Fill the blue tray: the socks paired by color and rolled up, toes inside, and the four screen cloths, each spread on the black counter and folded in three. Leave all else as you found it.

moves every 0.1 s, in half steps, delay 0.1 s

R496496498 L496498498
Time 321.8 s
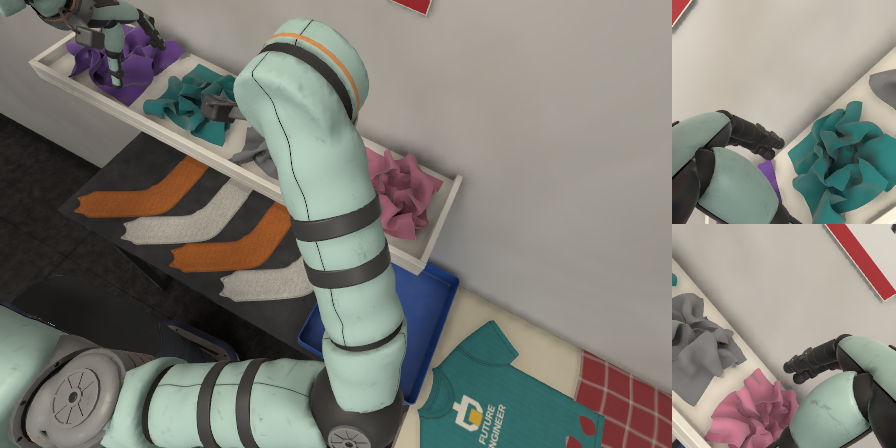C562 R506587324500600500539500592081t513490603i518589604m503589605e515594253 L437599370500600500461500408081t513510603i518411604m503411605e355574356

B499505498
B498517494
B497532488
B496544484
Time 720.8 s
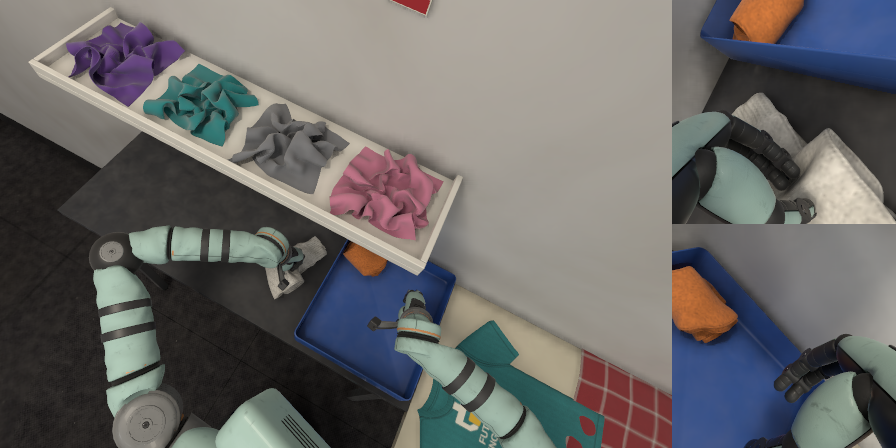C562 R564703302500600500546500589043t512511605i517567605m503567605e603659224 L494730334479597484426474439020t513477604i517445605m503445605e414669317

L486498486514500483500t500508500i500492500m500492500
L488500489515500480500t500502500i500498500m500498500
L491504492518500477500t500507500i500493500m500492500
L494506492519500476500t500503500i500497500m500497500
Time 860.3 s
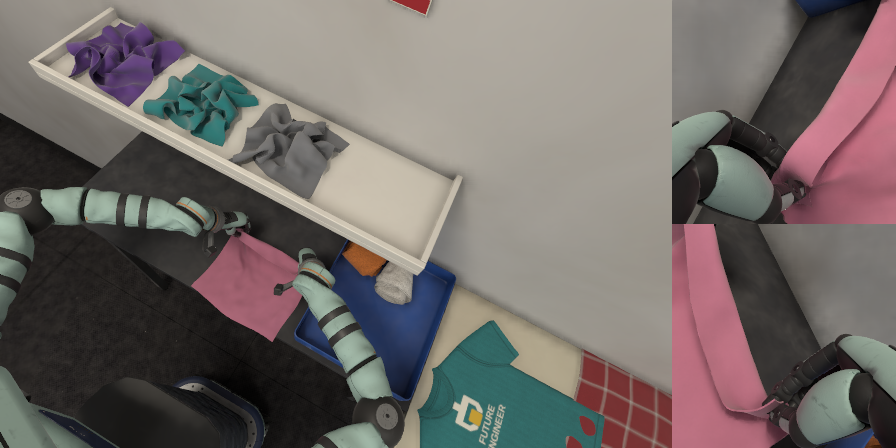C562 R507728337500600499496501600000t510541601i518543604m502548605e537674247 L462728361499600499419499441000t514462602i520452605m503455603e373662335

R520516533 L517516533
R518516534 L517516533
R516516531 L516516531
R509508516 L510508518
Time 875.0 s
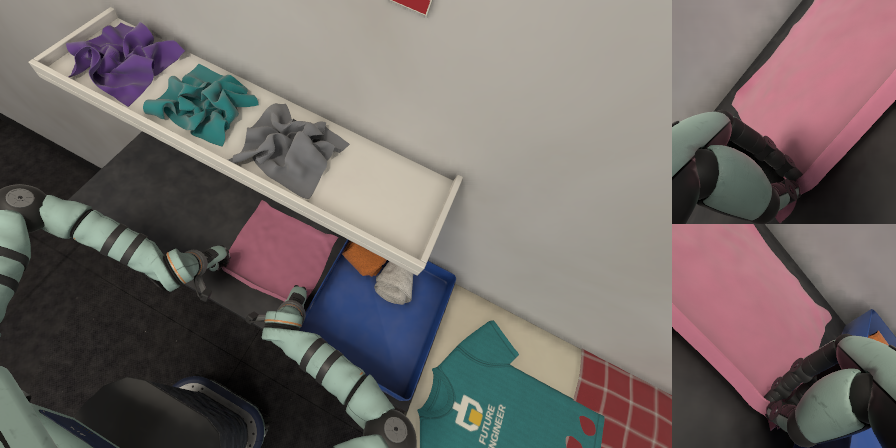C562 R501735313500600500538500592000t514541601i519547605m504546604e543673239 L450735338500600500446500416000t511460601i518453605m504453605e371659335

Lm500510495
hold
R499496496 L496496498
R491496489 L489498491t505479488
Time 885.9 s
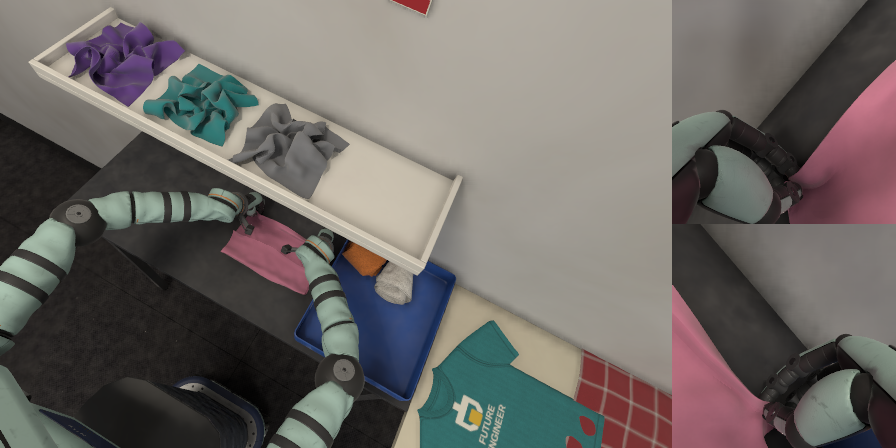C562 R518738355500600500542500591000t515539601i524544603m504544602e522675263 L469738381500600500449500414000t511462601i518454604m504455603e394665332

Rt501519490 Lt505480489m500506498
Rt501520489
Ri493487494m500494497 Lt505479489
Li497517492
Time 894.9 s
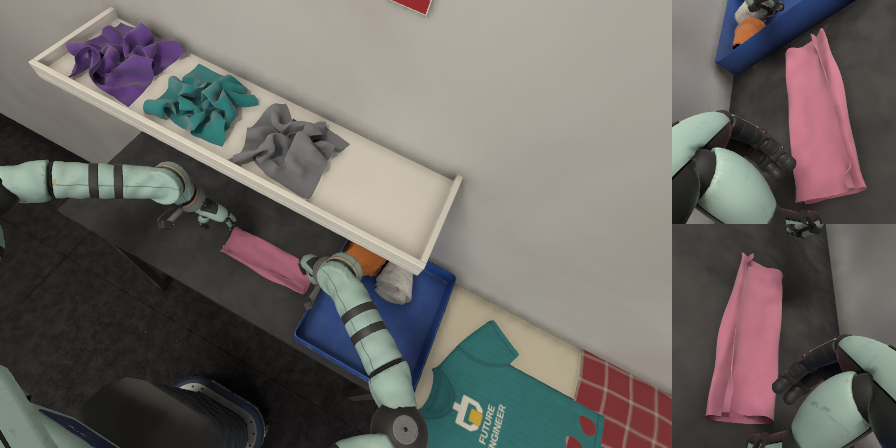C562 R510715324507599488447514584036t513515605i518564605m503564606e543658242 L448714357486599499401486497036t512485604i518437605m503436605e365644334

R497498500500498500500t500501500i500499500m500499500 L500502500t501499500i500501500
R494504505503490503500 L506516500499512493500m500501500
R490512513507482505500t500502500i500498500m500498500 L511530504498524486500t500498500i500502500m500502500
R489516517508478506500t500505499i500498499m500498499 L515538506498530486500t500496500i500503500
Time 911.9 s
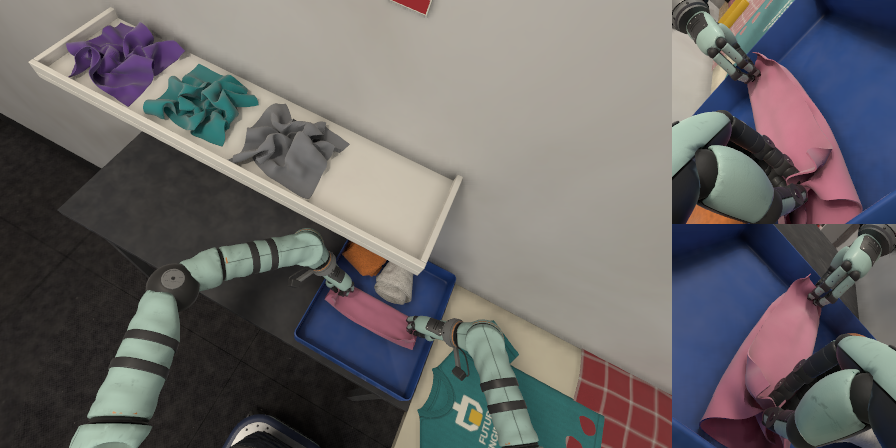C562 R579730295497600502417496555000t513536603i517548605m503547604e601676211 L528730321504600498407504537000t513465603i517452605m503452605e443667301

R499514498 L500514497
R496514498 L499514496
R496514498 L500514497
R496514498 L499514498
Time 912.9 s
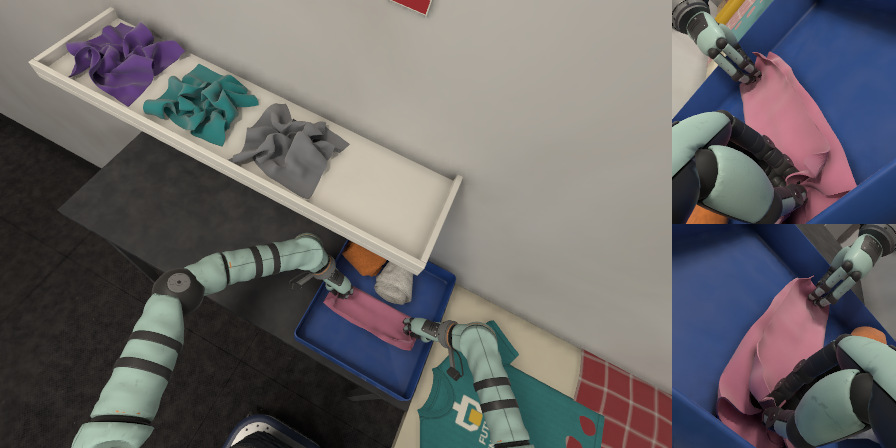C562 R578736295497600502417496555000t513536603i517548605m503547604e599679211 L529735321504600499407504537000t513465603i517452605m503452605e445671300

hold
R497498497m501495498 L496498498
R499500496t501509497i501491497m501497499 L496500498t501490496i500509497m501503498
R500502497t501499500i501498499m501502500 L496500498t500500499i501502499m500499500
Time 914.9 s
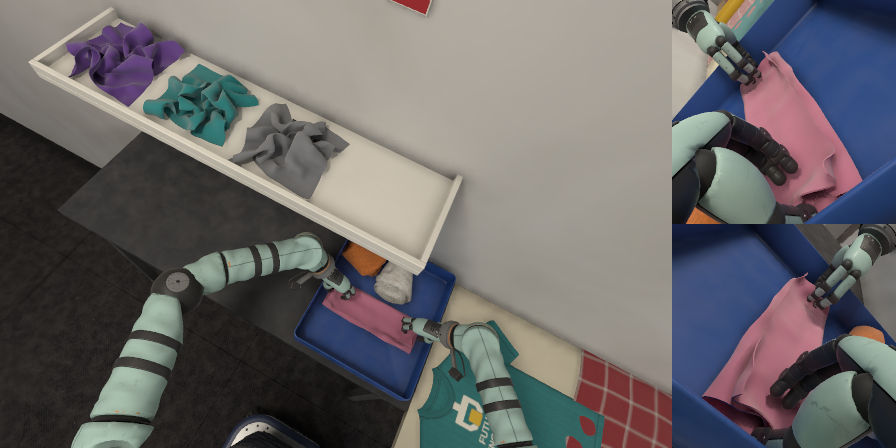C562 R579733294497600502417497556028t513519604i518559605m503560605e600677211 L528733321504600499407504537029t513482604i518441605m503441605e444670300

R495466497t500499500i500501500m500501500 L499466496t500501500i500499500m500499500
R495458494500506500500 L498458491500494500500
R494450492500512500500i500501500m500501500 L497450490500488500500i500499500m500499500e487460506
R492446491500514500500 L497444487500488500500
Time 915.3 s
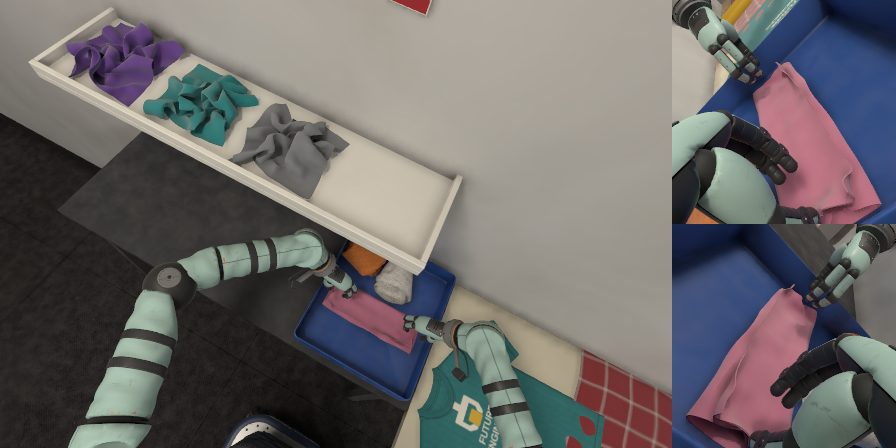C562 R578726294497600502419497558030t512518604i518560605m503560605e602674210 L528726320503600499406503534030t513483604i518440605m503440605e442666301

R491448489498512501500 L497448487500488500500
R494468492 L496468493
R497488497500502500500
hold
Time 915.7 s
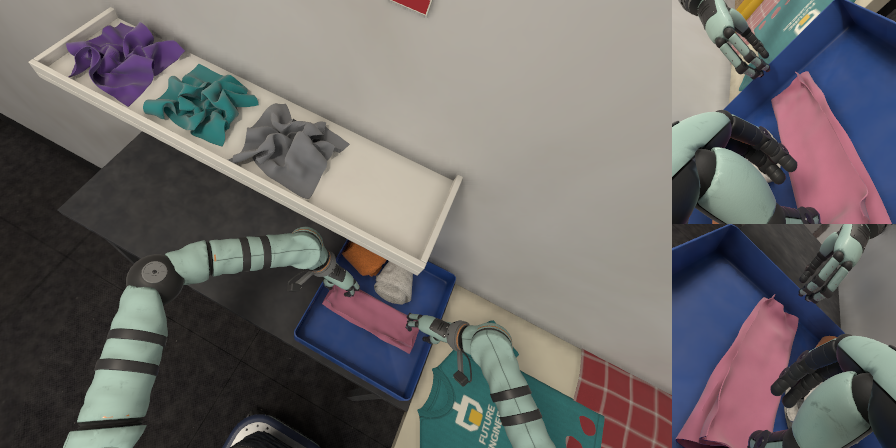C562 R577718292498600502423497564031t513518604i518561605m503561605e605669206 L528718318503600500404503527031t513483604i518439605m503439605e438658302

hold
hold
hold
hold
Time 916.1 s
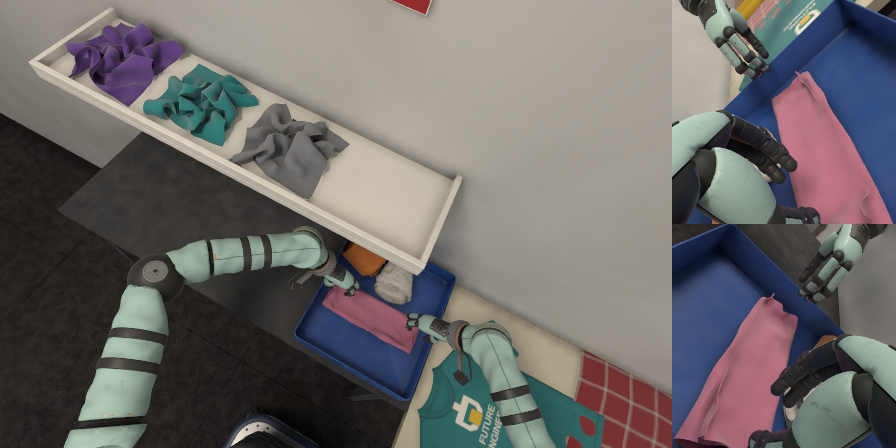C562 R577718293497600502423497564031t512518604i518561605m503561605e605669206 L528718319503600499404503528031t513483604i518439605m503439605e438658302

R497496497 L500496497
L500496497
hold
L499496498500498500500
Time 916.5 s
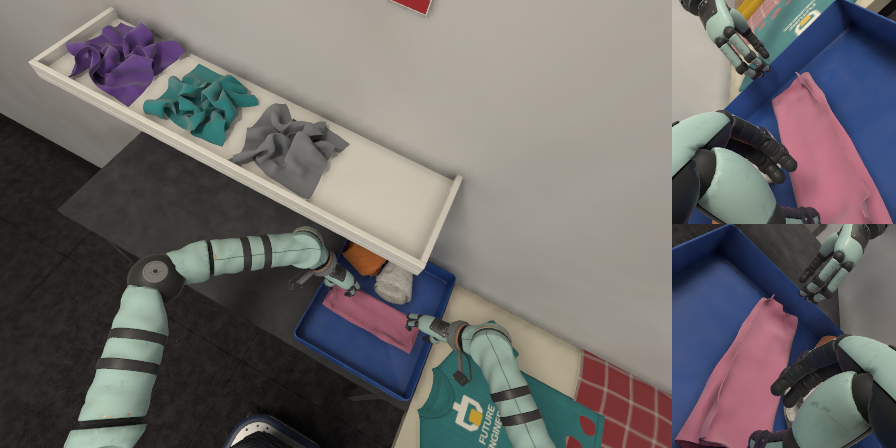C562 R577718292497600502423497564031t513518604i518561605m503561605e605669206 L528718318503600499404503528031t513483604i518439605m503439605e438658302

hold
R491490489500504500500t500499500i500501500m500501500 L493488488500498500500t500501500i500499500m500499500
R480476473500508500500 L481476471500492500500
R469464460500510500500t500498500i500502500m500502500 L474466457500490500500i500498500m500498500
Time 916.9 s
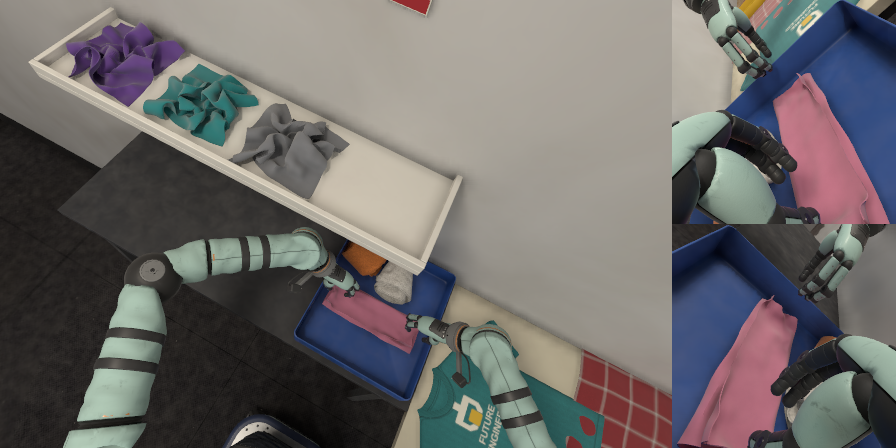C562 R576717291497600502425497565031t512518604i518561605m503561605e606668205 L527717317503600499403503525032t512483604i518439605m503439605e437657302

R465460459500512500500 L471462454500488500500t500501500
R467462460500512500500t500498500i500502500m500502500e513466476 L473464455500488500500t500502500i500498500m500498500
R467466460498512501500 L474464457498488501500e472454492
R468454465500512503500 L475454461497488500500e475448489
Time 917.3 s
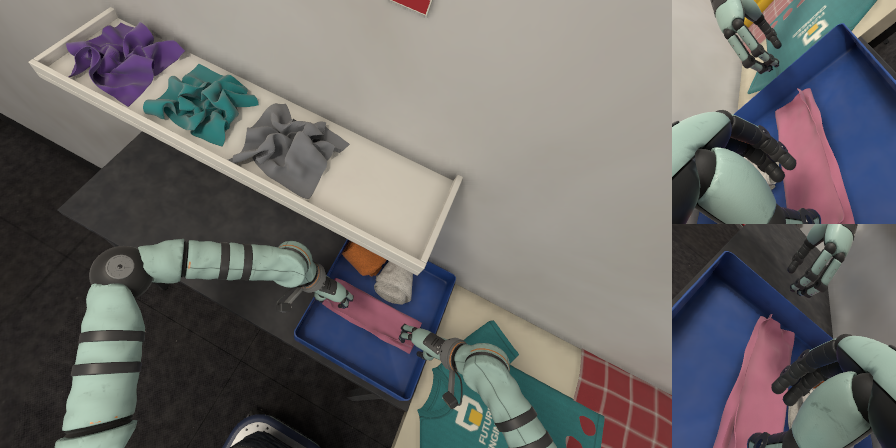C562 R569709282498600503431497572035t512516604i518563605m503563605e610661198 L521709307504600500401504516035t512484604i518437605m503437605e429647301

R469436469501514502500t500499500 L476434465500488500500e473446486
R467422470500514500500 L476422465498486501500e472446485
R466416471498514501500 L476418465498484501500e472448479
R464416473498514501500t500499500i500501500m500501500 L477416467500486500500i500499500m500499500e475446477
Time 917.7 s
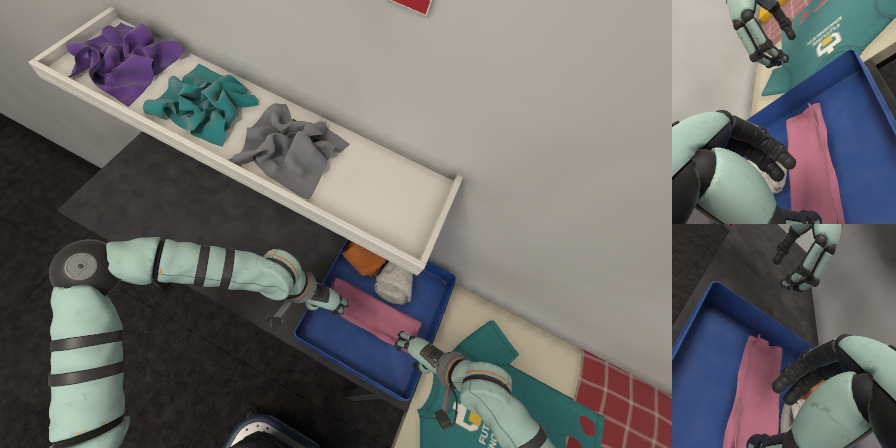C562 R561693275498600503440496580036t512515604i518564605m503564605e612648192 L516693299504600500400504504036t512485604i518436605m503436605e420631296

R467420473498514501500 L477420467500486500500
R473418481500514500500 L484416474498486501500
R482416491500512500500 L491416486500490500500
R492414499501508502500 L498414494499492498500
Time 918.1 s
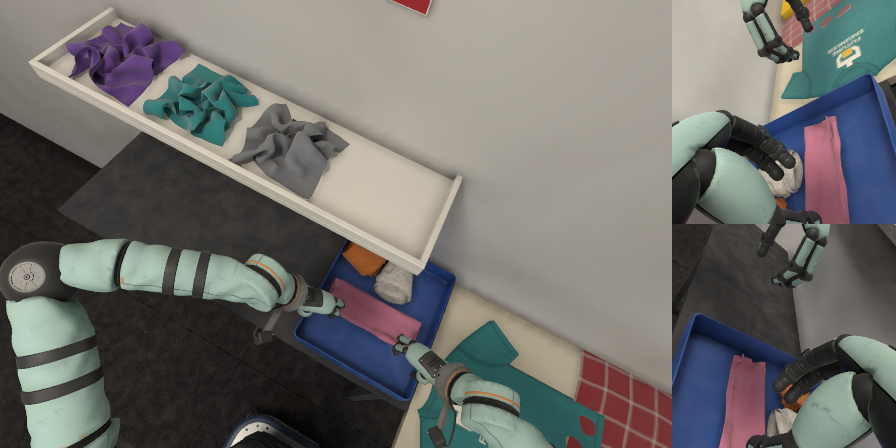C562 R555677271498600504448496585038t512514604i518565605m503565605e611640190 L512677294504600501400504495037t512485604i518435605m503435605e415623292

R493414501501508502500 L499412496499492498500
R493414501501508502500 L497412497500490497500
R492412499503508500500 L497412497500490497500e499468480
R492412499503510500500 L497414497500492497500e502468480
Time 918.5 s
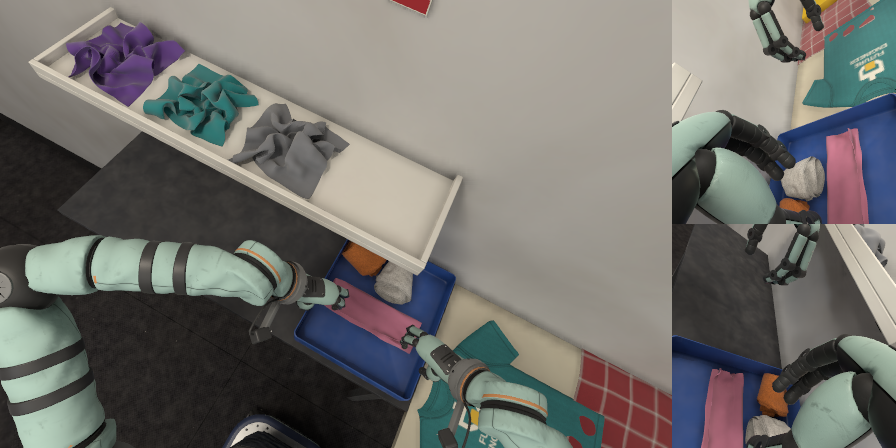C562 R554656272497600505454494589038t512514604i518565605m503565605e608629191 L512656294506600501401506487038t512485604i518435605m503435605e413615287

R492414499503510500500 L499414496502492499500
R495416504503508500500 L500416500502492499500
R502422509 L504422507
R505426512501504502500 L507426512499496498500
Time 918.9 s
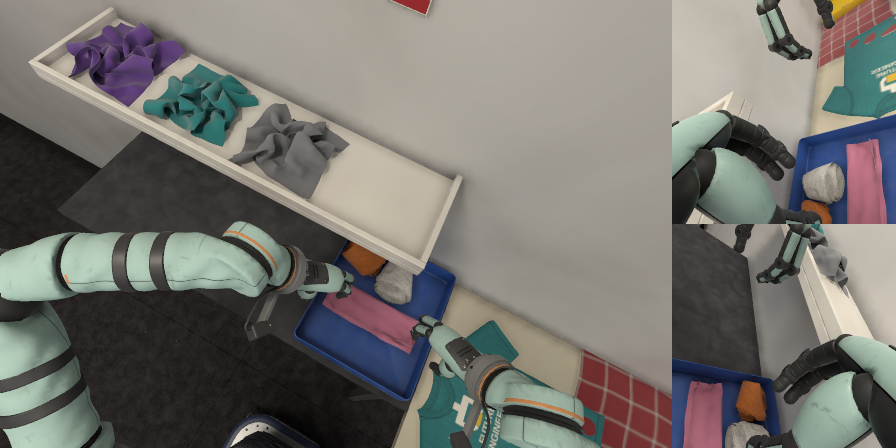C562 R553638273497600506459493591038t512514604i518565605m503565605e604621193 L512638294507600502402507482038t512485604i518435605m503435605e414609283

R506426513 L509426514500496497500
R504426515503502500500 L507426512
R506426513503504500500 L505426512502498499500
R511436522 L510436521502496499500e533478493
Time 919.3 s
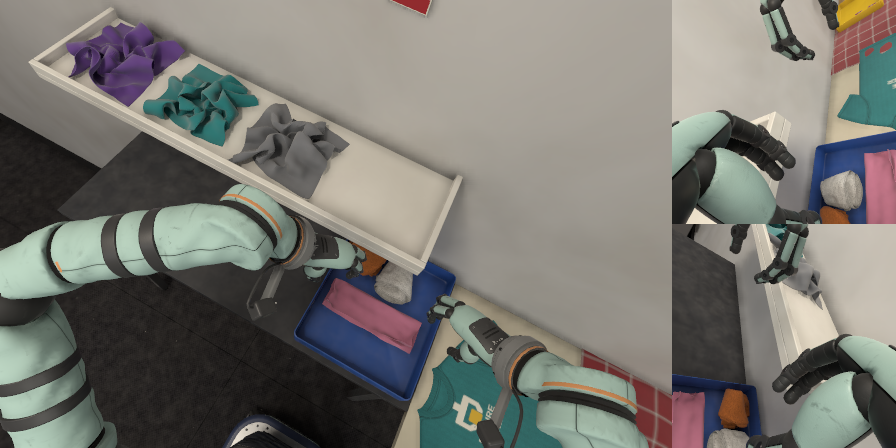C562 R555624276496600507461492592038t512514604i518565605m503565605e601617196 L514624297508600501402508480038t512485604i518435605m503435605e418606282

R517454538 L521456537e544486500
R524468550 L528468549e555494506
R528474558 L532472554e562502511
R520480543 L526478541e550506510
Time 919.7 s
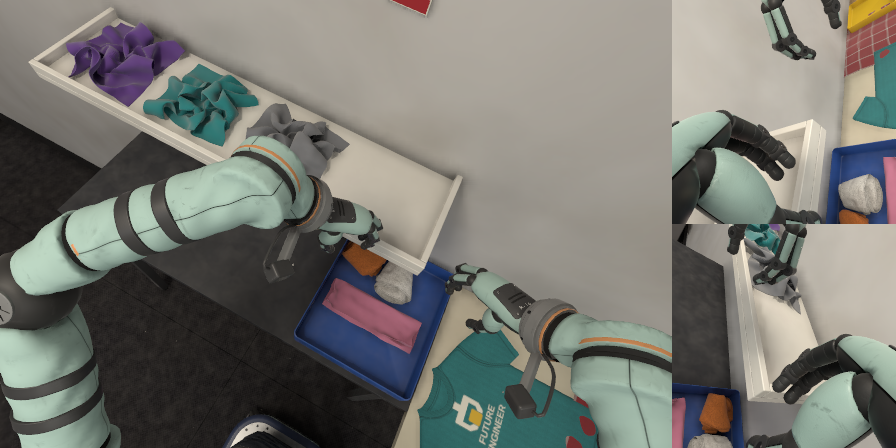C562 R559615285496600507462492592038t512514604i518565605m503565605e594613203 L519615306508600501403508479038t512485604i518435605m503435605e427603282

R509488516 L509488516502500499500
L499494498
hold
hold
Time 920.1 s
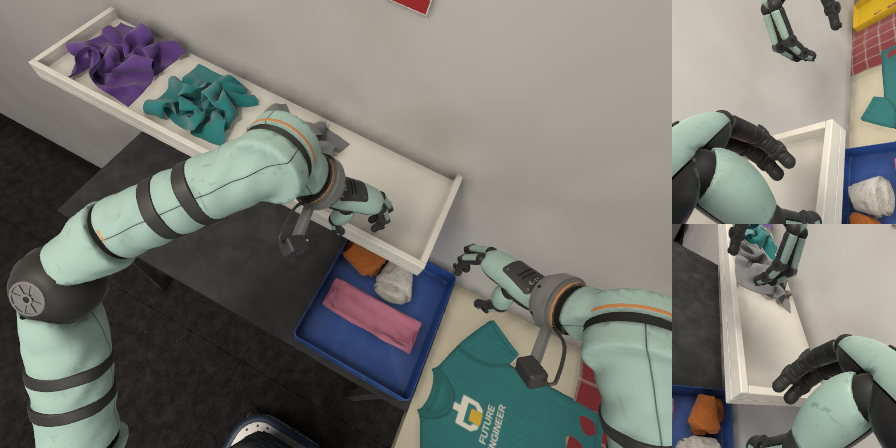C562 R561613289496600508462492592038t512514604i518565605m503565605e591612207 L521613310509600502403509479038t512485604i518435605m503435605e433603283

R500500500
hold
R501500504 L501500502
R501500502 L500500500
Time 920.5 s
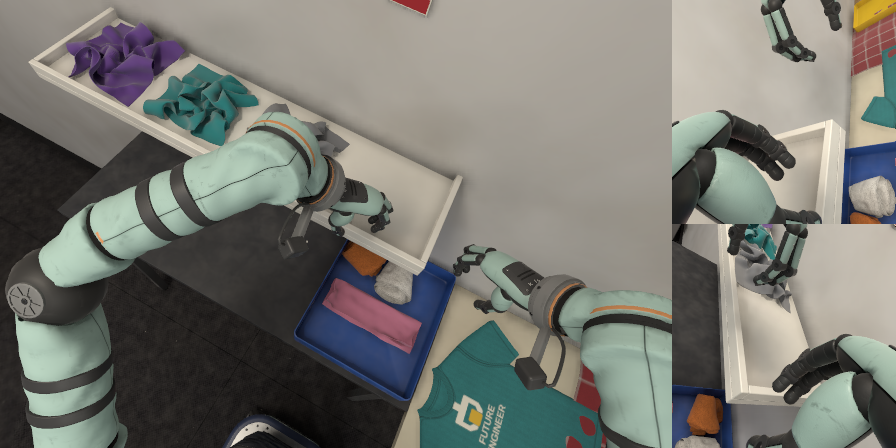C562 R561613290496600508462492592038t512514604i518565605m503565605e591612208 L522613311508600502403509479038t512485604i518435605m503435605e433603283

R499500498
hold
hold
hold
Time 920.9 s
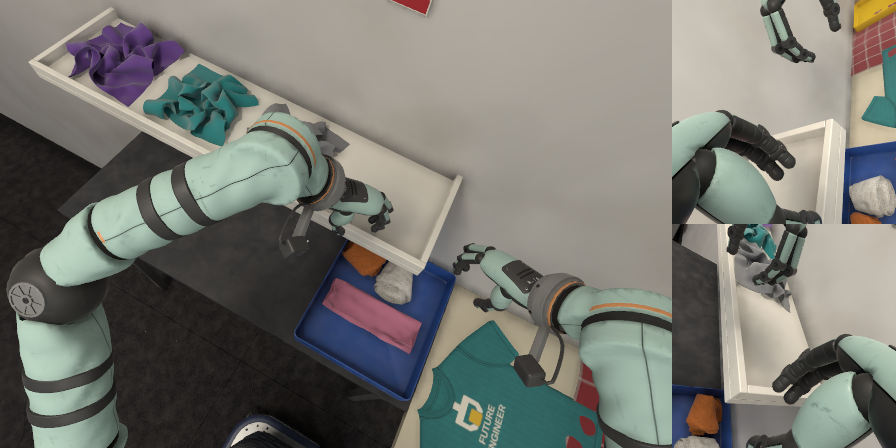C562 R561614290497600508462492592038t512514604i518565605m503565605e591612208 L522613311509600502403509479038t512485604i518435605m503435605e433604283

B500502500
B501509500
B502520500
B502532500
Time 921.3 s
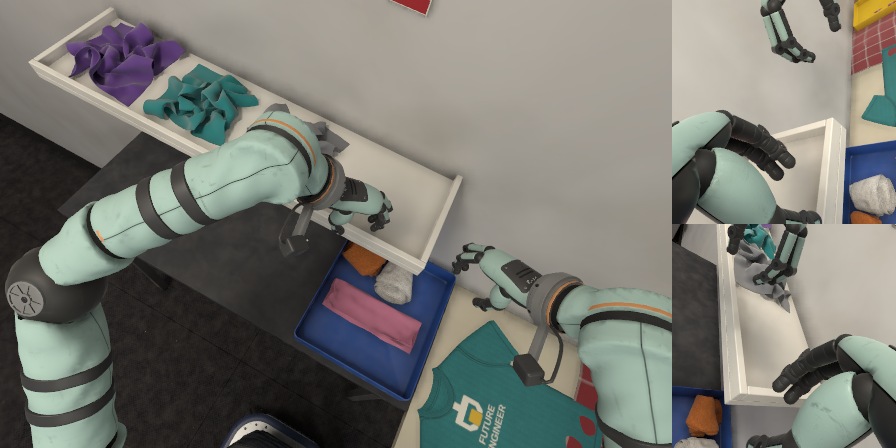C562 R560614291496600508462491592038t512514604i518565605m503565605e587612210 L520613312508600502403508479038t512485604i518435605m503435605e430604286

B503543501
B504552501
B505558501
B505562501
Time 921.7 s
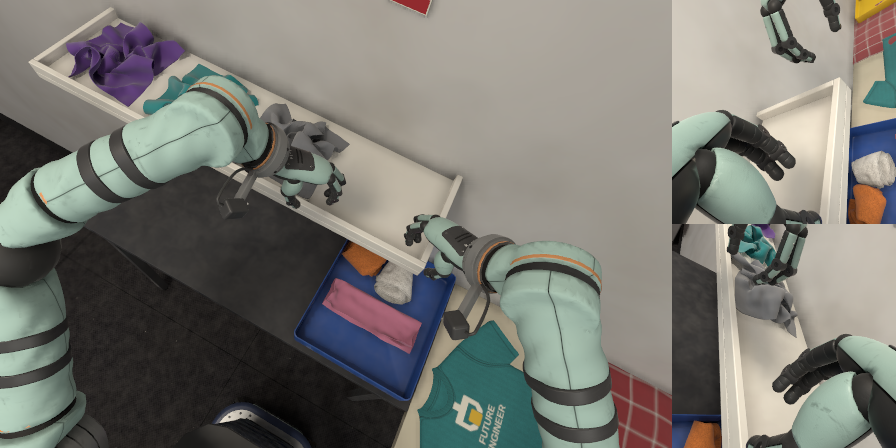C562 R538614305497600508462492592038t512514604i518565605m503565605e568612223 L499614325509600502403509479038t512485604i518435605m503435605e411604297

B505563501
B505563501
B505559501
B505553501
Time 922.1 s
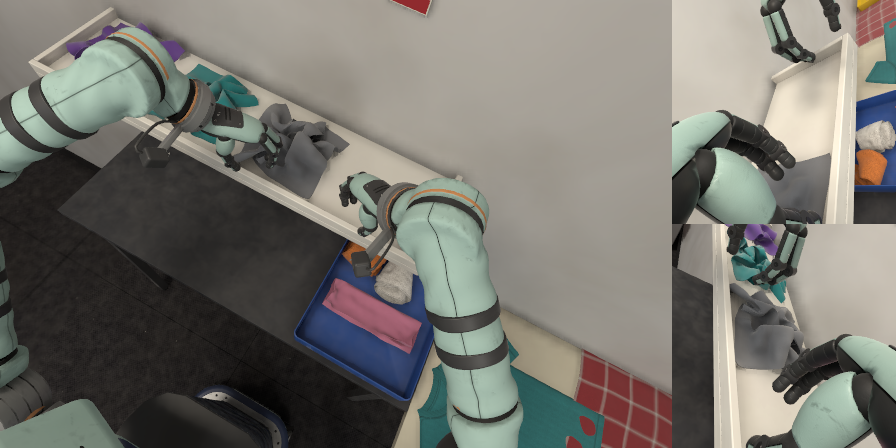C562 R518614318496600508462492592038t512514604i518565605m503565605e551612234 L478614339509600502403509478038t512485604i518435605m503435605e393604308

B504545500
B503535500
B502524501
B501511500
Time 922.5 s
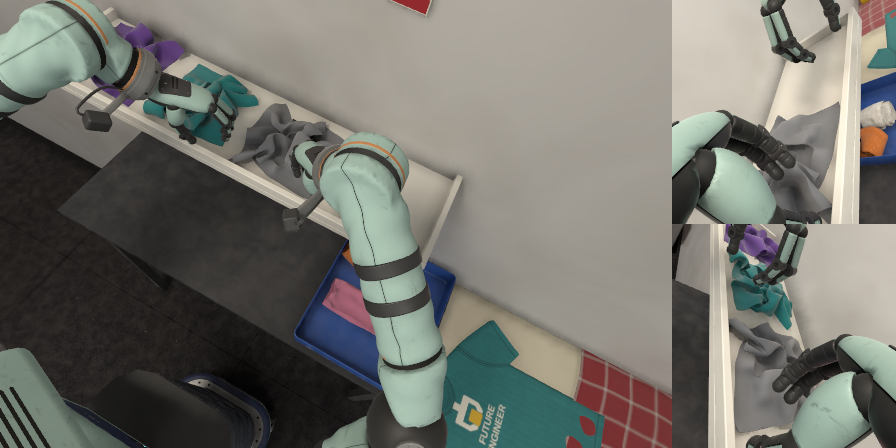C562 R501614329497600507462492592038t512514604i518565605m503565605e532612246 L461614350509600502403509478038t512485604i518435605m503435605e374603320

hold
hold
hold
hold
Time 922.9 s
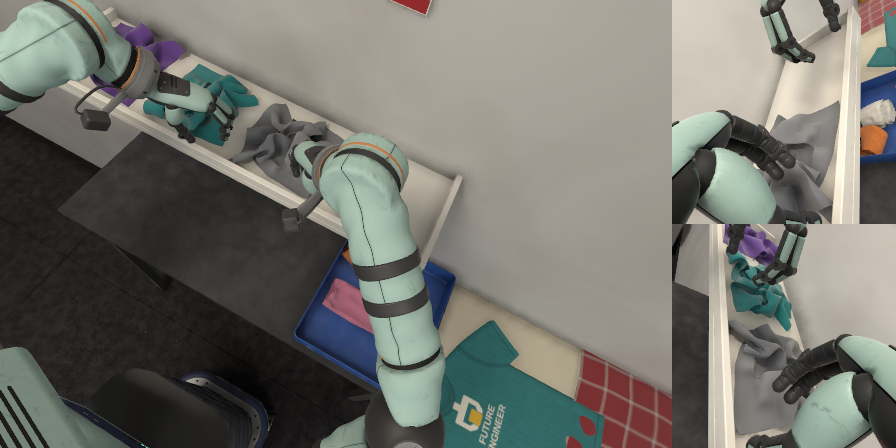C562 R503614328496600508462491592038t512514604i518565605m503565605e532612247 L463613348508600502403509478038t512485604i518435605m503435605e374604321

hold
hold
hold
hold
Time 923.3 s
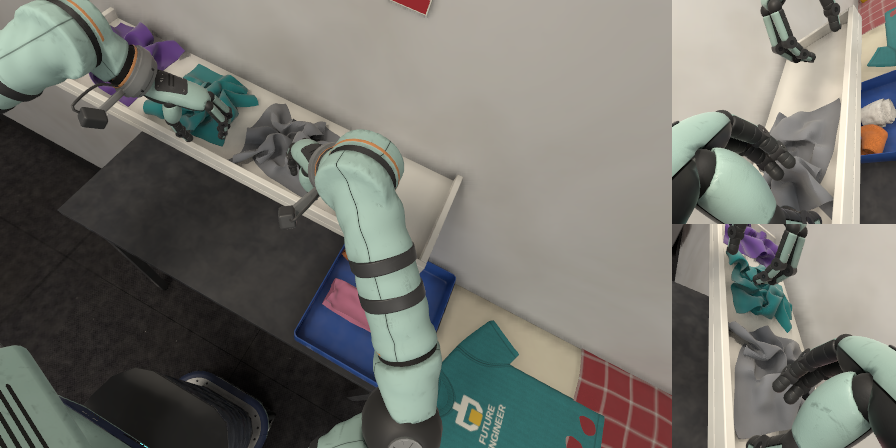C562 R501614329497600507462492592038t512514604i518565605m503565605e532612247 L461614349509600502403509478038t512485604i518435605m503435605e374604321

hold
R502502506500494500500 L505502503500512500500
R500508516499486498500 L511508509501524502500e533530524
R501512520499484498500 L513514515500528503500e544538528
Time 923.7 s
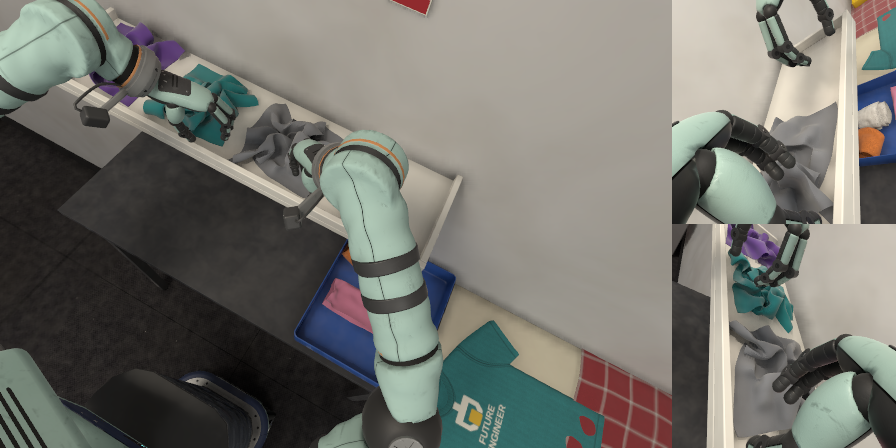C562 R502615330496600507457492590038t512514604i518565605m503565605e531613249 L463614350508600502401508487038t512485604i518435605m503435605e377606323

R504512520499484498500m500499500 L514514514500530503500e548536523
R504510517499484498500 L513512510500530503500e548534517
R503510516499486498500 L514510507500528503500e554528512
R502510514499486498500 L514510507501528502500e558524506
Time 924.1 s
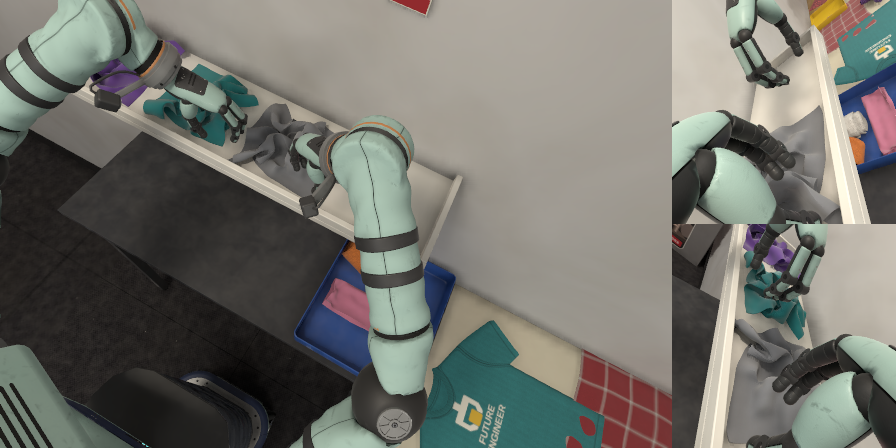C562 R503618335496600505447494584038t512514604i518565605m503564605e528615254 L466618353506600499401506510038t512485604i518435605m503435605e387613327

R502512514499484498500 L512512508501528502500e562524503
R502524514499486498500i500499500 L512526508500528503500i500501500m500501500e555530501
R503538513499486498500 L511540507500528503500e548532504
R503542513499486498500 L511542504503530503500e548532501
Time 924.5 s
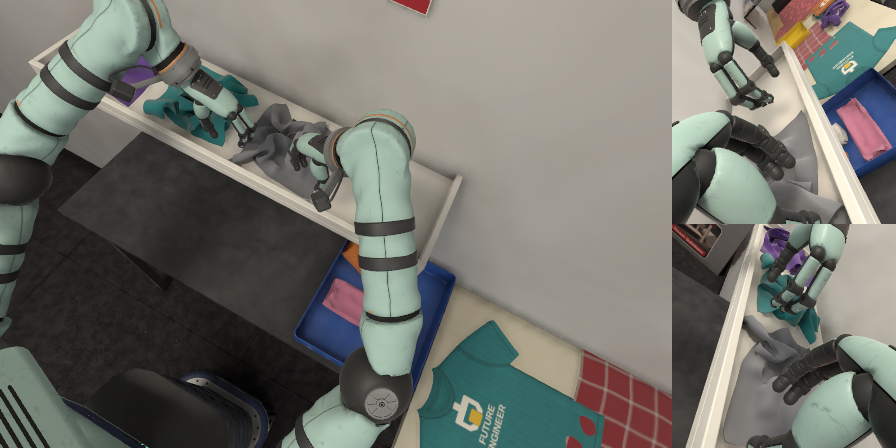C562 R504622338497600503438495579037t512514604i518564605m503564605e526618258 L469622355505600498404505529037t512485604i518436605m503436605e395617328

R501538510499488498500 L510540502503528503500e546528495
R500522503 L504524499501516502500e534516497
R497506497502498499500
hold
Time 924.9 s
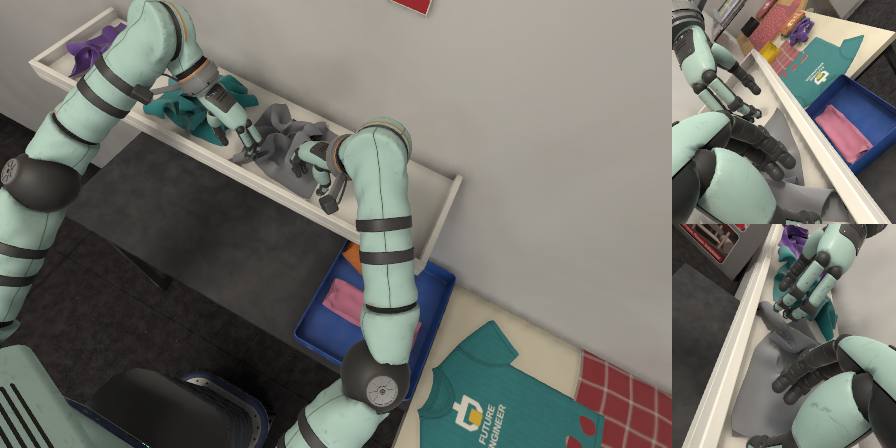C562 R504630341497600503433496574037t512514604i518564605m503564605e527622260 L471630357503600498410503544037t512485604i518436605m503436605e403623328

hold
hold
hold
hold
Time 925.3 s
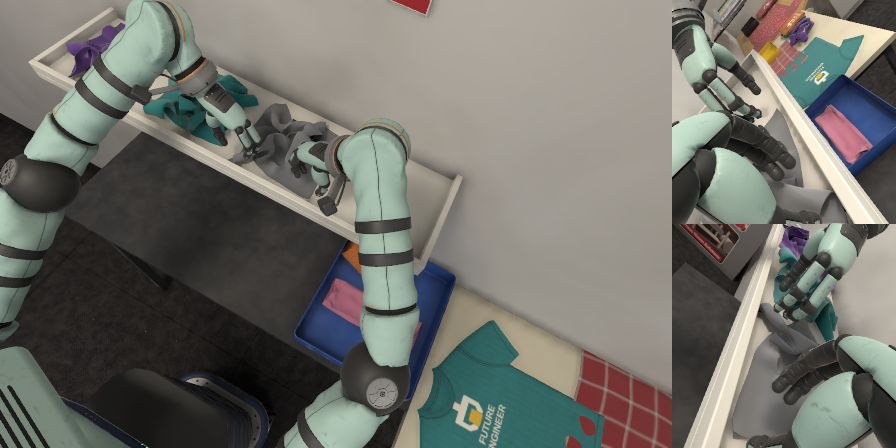C562 R504630340498600503433496574037t512514604i518564605m503564605e527622260 L471629357503600499410503543037t512485604i518436605m503436605e403623328

R498496494 L495498494
hold
L495496494
R497496497
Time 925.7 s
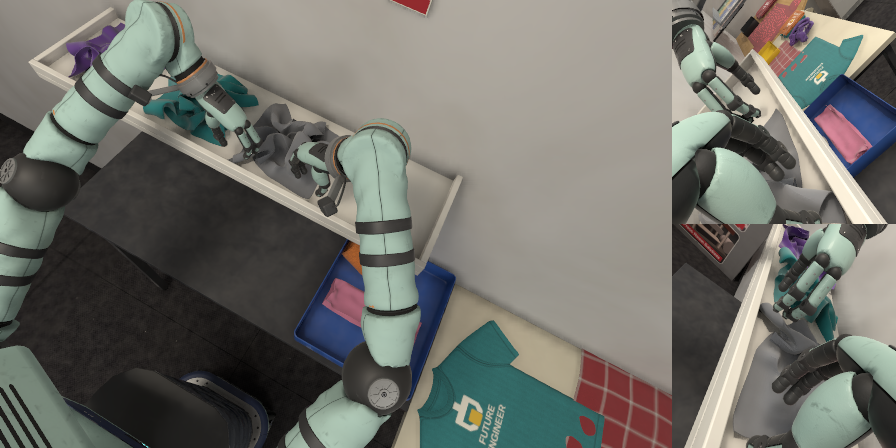C562 R504629340498600503433496574037t512514604i518564605m503564605e527622260 L471629356503600499410503543037t512485604i518436605m503436605e402623328

hold
R499502498 L499504496
R500514500 L500514494
R501522502 L500522497
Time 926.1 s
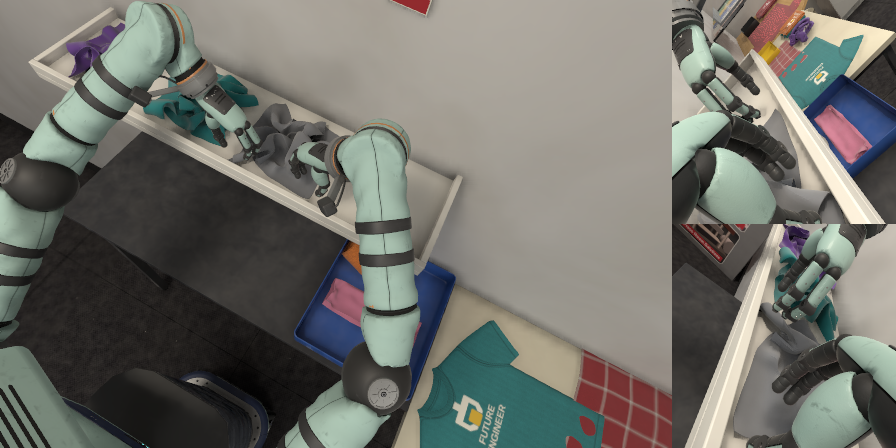C562 R504630340498600503433496574037t512514604i518564605m503564605e527622260 L471630356503600499410503543037t512485604i518436605m503436605e402623329

R501524502 L500524497
R500520500 L502520496e503524510
R499514498e503510503 L499514496e508524506
R499510498 L497510497e509518505
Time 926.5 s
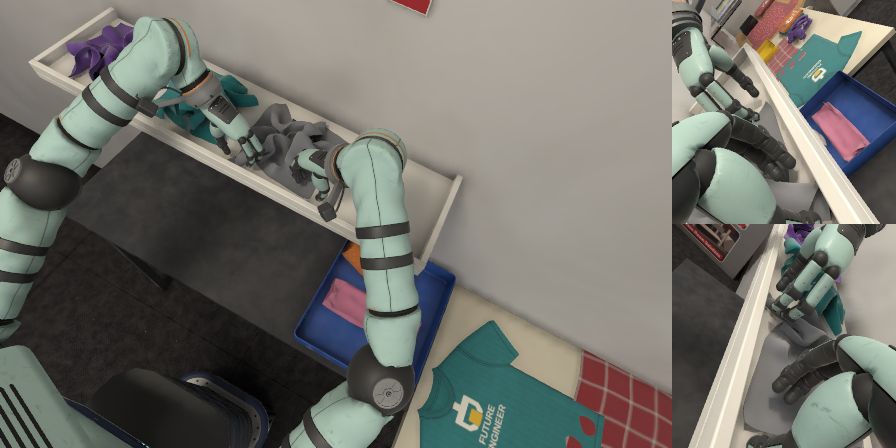C562 R505636341498600503433496574037t512514604i518564605m503564605e529626260 L471636356503600499410503543037t512485604i518436605m503436605e400629332

R497506497 L497508497e508512504
R499506496 L496506495e508510504
R499502496
hold
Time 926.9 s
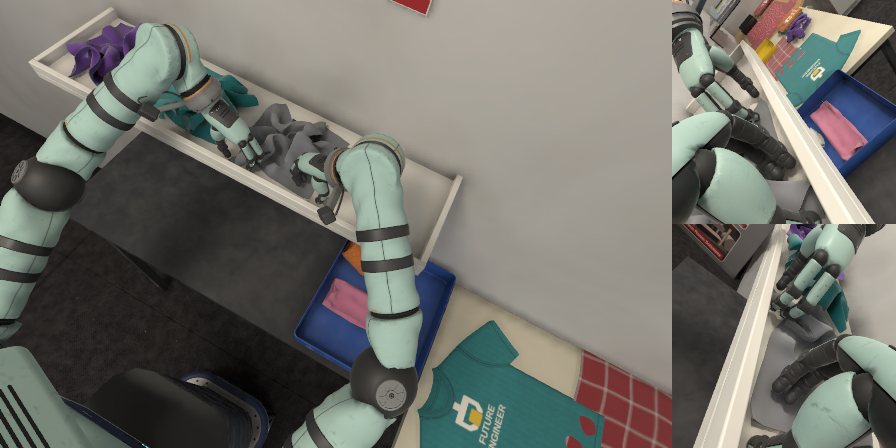C562 R505638341498600503433496574037t512514604i518564605m503564605e530626259 L471637356503600499410503543037t512485604i518436605m503436605e399631333

hold
Rt501501500 Lt500499500
Rt501505500i500497500m500498500 Lt501494500i500503500m500502500
Rt500501500i500499500 Lt500499500i500501500
Rt500504500i500498500 Lt500496500i500502500
Rt501510498i500494499m500496499 Lt501490498i500507499m500504499
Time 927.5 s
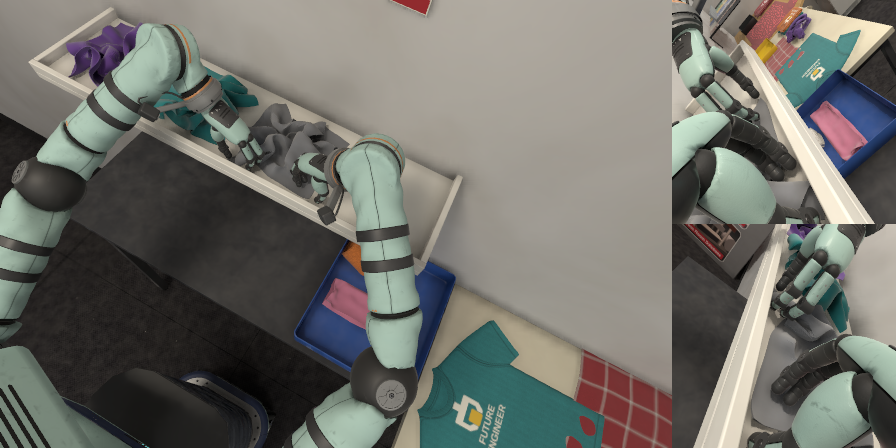C562 R505638341498600503433496574033t513517604i518562605m503562605e530626259 L471637356503600499410503543032t513483604i518438605m503438605e399632333

Rt500501500i500499500m500499500 Lt500499500i500501500m500501500
Rt500505500i500496500m500497500 Lt500495499i500504500m500503500
Rt499496501i500502501m500501500 Lt499503501i500498501m500499501
Rt500505500i500497500m500498500 Lt500496500i500503500m500501500
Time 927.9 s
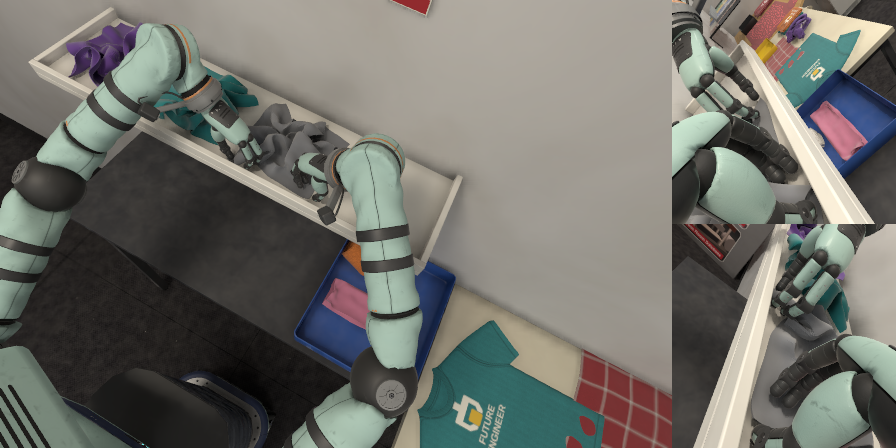C562 R505638341498600503433496574025t513521604i518559605m503560605e530626259 L471637356503600499410503543024t513478604i518441605m503440605e399632333

Rt500499500i500500501 Lt501491498i500506499m500503499
Rt500503500i500497500 Lt501484495i499511497m500506498
Rt500500501i500499500 Lt501484495i499511497m500507498
Rt500502500i500497499 Lt501490497
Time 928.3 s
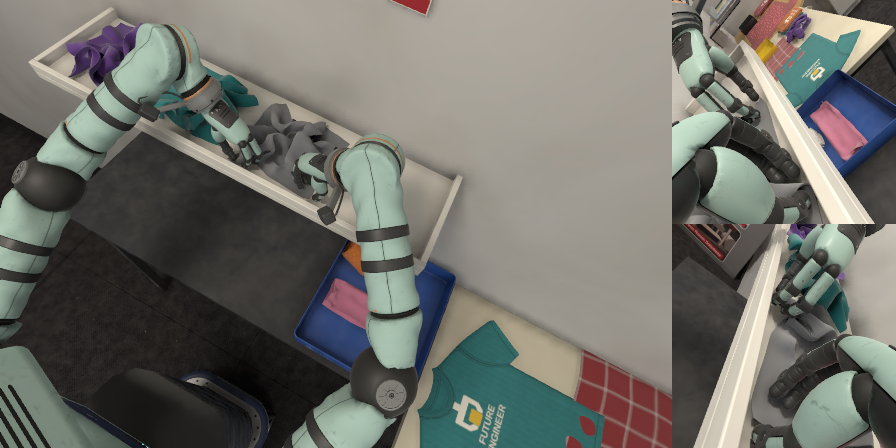C562 R505638341498600503433496574023t513523604i518557605m503559605e530626259 L471637356503600499410503543005t514466601i517450603m503445604e399632333

Rt500509498i499493498m500497499 Lt500497500i500503500
Rt500503500i500497500m500496500 Lt500496499i500504499m500503500
Rt500501500m500496500
Ri500502501m500501501 Lt500497499i500504499
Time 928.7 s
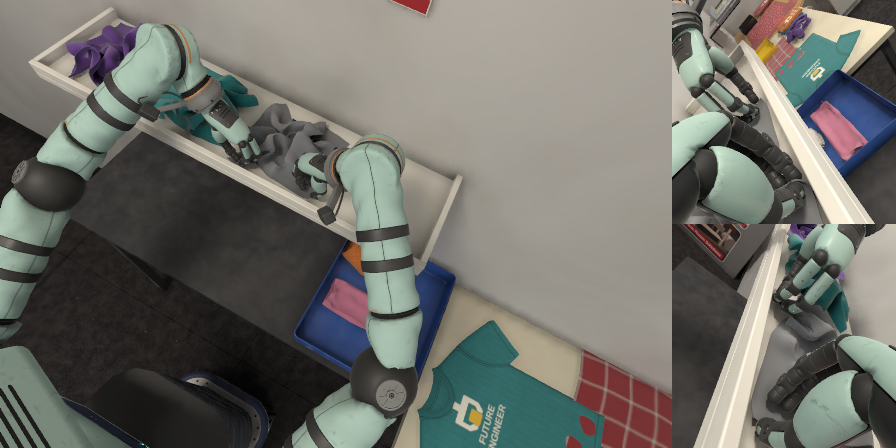C562 R505638341498600503433496574014t513527604i518553605m503556605e530626259 L471637356503600499410503543001t514463601i517452603m503448603e399632333

Rt500506498i500496499m500499499 Lt500499501i500502500
Rt500502500i500497500m500496500 Lt501495499i500506499m500503500
Rt500503500m500498500 Lt501493498i500507498
Rt501507498i500495498m500497499 Lm501504500
Rt500499500i500500501m500498500 Lt500496499i500505499
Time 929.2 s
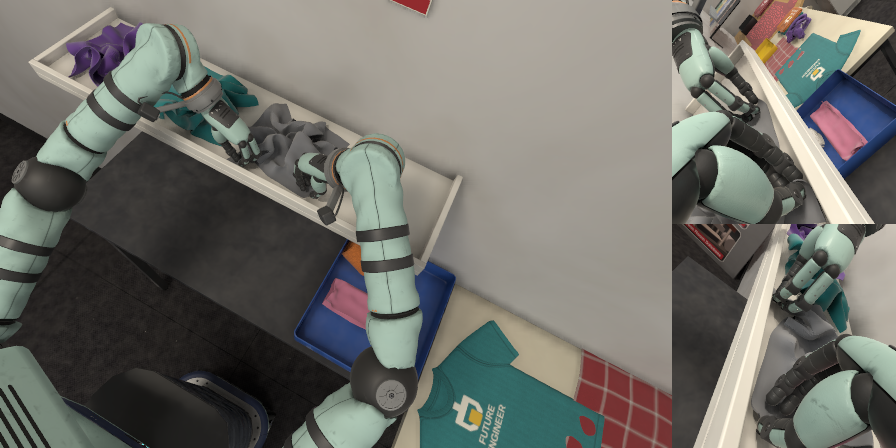C562 R505638341498600503433496574010t513529604i518551605m503553605e530626259 L471637356503600499410503543000t514463602i517452604m503450604e399632333

Rt500501500i500499500m500499500 Lt501491497i500508497m500504499
Rt499496502i500503501m500500501 Lt501490496i500509497m500504498
Rt500498501i500499500m500499500
Rt500504499i500495499m500498500
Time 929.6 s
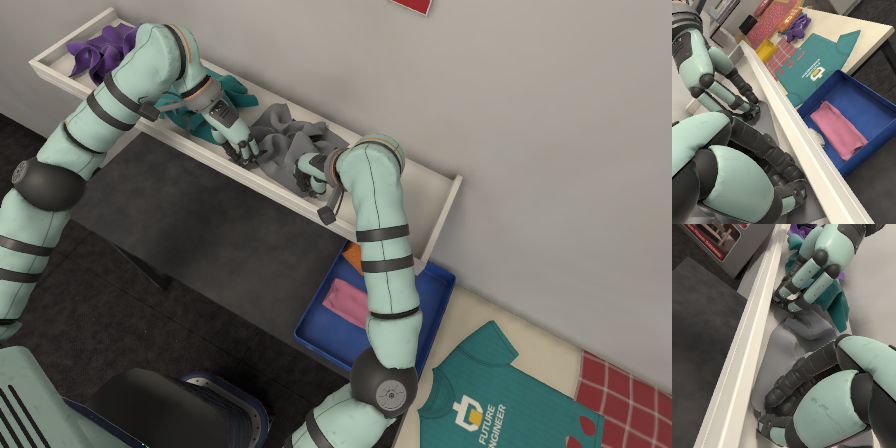C562 R505638341498600503433496574009t513530604i518550605m503552605e530626259 L471637356503600499410503543000t514464602i518452604m503451604e399632333

Rt500501500i500499500m500499500 Lt500491497i499508497
Rt500502500 Lt500492497m500503499
Rt501507498i500497499m500498499
Rt500498500i500501500m500499500 Lt500493497i499507497
Rt500503499i500497499 Lt500489495i499510496m500504498
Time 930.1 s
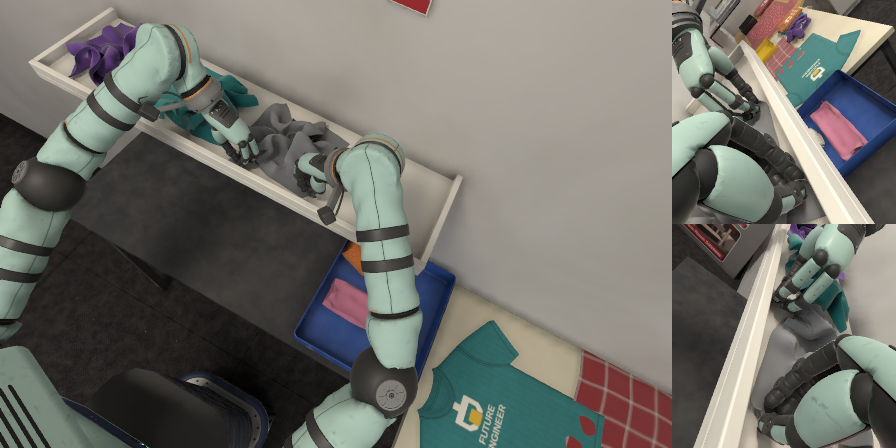C562 R505638341498600503433496574002t513534603i518547604m503550605e530626259 L471637356503600499410503543000t514463602i518452605m503451604e399632333

Rt499497502i500501501 Lm500505498
Rt500501501i500498501m500496500
Rt500501501i500498501
Rt500504500i500496500m500496500
Rt500504500i500495499m500496500 Lt501488495
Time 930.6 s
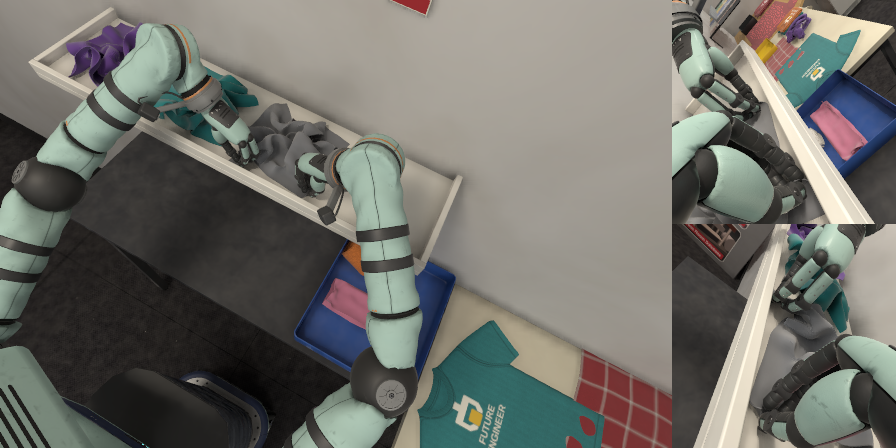C562 R505638341498600503433496574001t513533604i518546606m503547605e530626259 L471637356503600499410503543000t514463602i518452605m503452604e399632333

Rt500504500i500495499m500496500
Rt500505500i500495499m500496500
Rt500506499m500495500 Li499511496
Rt500506499i500495499m500495500
